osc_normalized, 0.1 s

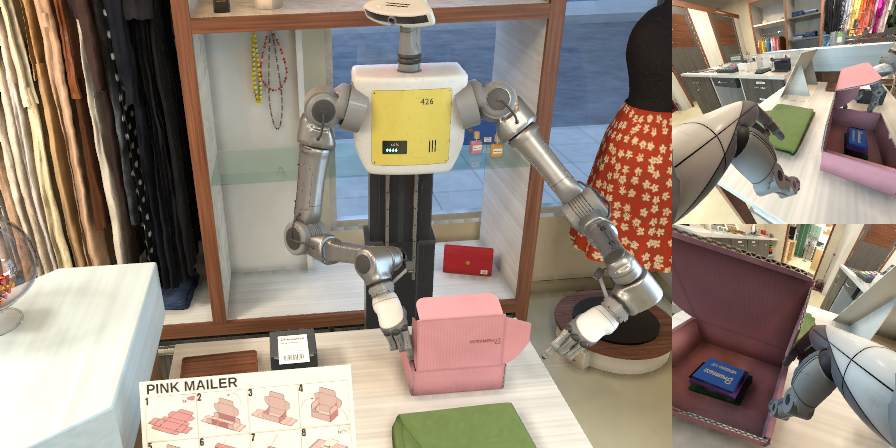R 509 -42 92, -1 34 -94, 100 0 -1, 37, tips 12 13 134, 16 86 135, 6 47 80, -11 43 72. L 611 286 151, -26 -47 -84, -71 69 -16, 42, tips 12 -11 134, 16 -91 135, 7 -47 80, -11 -44 72. Base. Camera 1850 -231 1118, -89 1 -45, 2 100 -3

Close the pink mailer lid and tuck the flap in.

[-0.001, 0.002, 0.000, 0.000, 0.000, 0.000, 0.16, 0.000, 0.000, 0.000, 0.001, 0.007, 0.002, 0.000, 0.000, 0.000, 0.000, 0.000, 0.000, 0.006, -0.032, -0.002, 0.000, 0.000, 0.000, 0.19, 0.000, 0.000, 0.000, 0.001, 0.008, 0.001, 0.000, 0.000, 0.000, 0.000, 0.000, 0.000, 0.000, 0.000, 0.000]
